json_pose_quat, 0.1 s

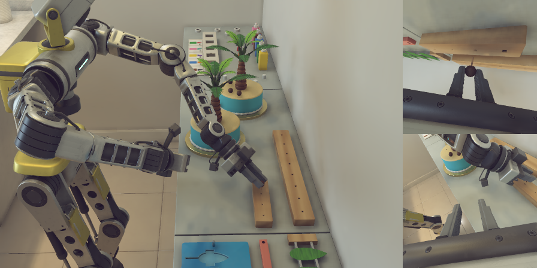R 415 -148 191, 20 79 -57, 97 -25 0, 32. L 649 -69 74, 75 -34 -57, 41 91 0, 19. Base. Camera 629 -1264 1001, -11 84 -54, 99 13 -1
{"right": {"position": [0.415, -0.148, 0.191], "rotation": [0.285, -0.701, -0.543, -0.364], "gripper": 0.032}, "left": {"position": [0.649, -0.069, 0.074], "rotation": [0.452, 0.187, 0.867, -0.097], "gripper": 0.019}, "base": [0.000, 0.000, 0.000]}

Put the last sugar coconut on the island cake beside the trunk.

{"right": {"rotation": [0.285, -0.702, -0.543, -0.363]}, "left": {"position": [0.621, -0.082, 0.095], "rotation": [0.451, 0.195, 0.865, -0.101], "gripper": 0.018}}
